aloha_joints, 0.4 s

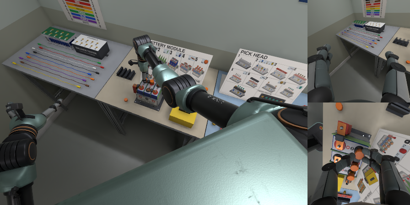R joints 50 -4 42 -3 -92 27, 650 -194 162, 0 0 -100, 92 -40 0, 15, tips 0 -16 145, 12 16 146, -12 15 146. L joints -13 17 136 0 -55 92, 530 283 349, 93 4 -37, -5 -97 -25, 126, tips 0 75 145, 12 -74 147, -12 -74 147. Torso joints 935. Base. Camera 116 -26 801, 47 -20 -86, -39 -92 0
[-0.225, 0.301, 2.369, 0.003, -0.954, 1.609, 1.00, 0.000, 0.075, 0.145, 0.012, -0.074, 0.147, -0.012, -0.074, 0.147, 0.867, -0.076, 0.726, -0.051, -1.598, 0.471, 0.12, 0.000, -0.016, 0.145, 0.012, 0.016, 0.146, -0.012, 0.015, 0.146, 0.935, 0.000, 0.000, 0.000]

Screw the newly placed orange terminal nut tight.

[-0.225, 0.301, 2.368, 0.003, -0.954, 1.609, 1.00, 0.000, 0.075, 0.145, 0.012, -0.074, 0.147, -0.012, -0.074, 0.147, 0.878, -0.077, 0.708, -0.049, -1.589, 1.412, 0.00, 0.000, -0.007, 0.142, 0.012, 0.009, 0.144, -0.012, 0.009, 0.144, 0.935, 0.000, 0.000, 0.000]
